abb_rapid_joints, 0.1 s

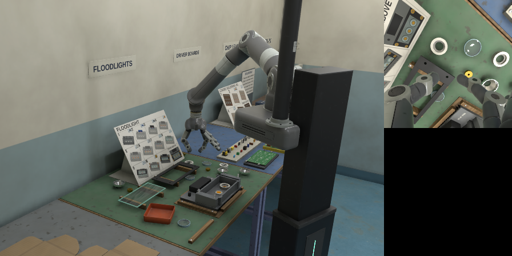R joints 28 70 34 88 137 -48 -10, 639 -34 112, -2 -1 -100, -55 -83 2, 34, tips 0 -29 176, 30 125 157, 0 27 178, -30 123 159. Torso joints 989. Base. Camera -852 1114 830, 76 -57 -31, -59 -81 4
MoveAbsJ [27.5,70.1,34.3,88.4,137.1,-48.0,-10.4], vmax, fine, tool0;
g_MoveTo 33.6;
Set_thumb [0.0,-29.5,175.7];
Set_index [30.3,124.8,156.8];
Set_middle [0.0,27.4,178.1];
Set_ring [-30.3,122.9,158.7];
Set_torso [989.5];
Set_base [0.0,0.0,0.0];

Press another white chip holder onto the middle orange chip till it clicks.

MoveAbsJ [26.6,75.1,35.4,79.5,138.6,-50.8,-13.7], vmax, fine, tool0;
g_MoveTo 33.7;
Set_thumb [0.0,-29.6,175.7];
Set_index [30.3,124.9,156.4];
Set_middle [0.0,27.5,178.1];
Set_ring [-30.3,125.4,156.3];
Set_base [-0.1,0.0,0.0];
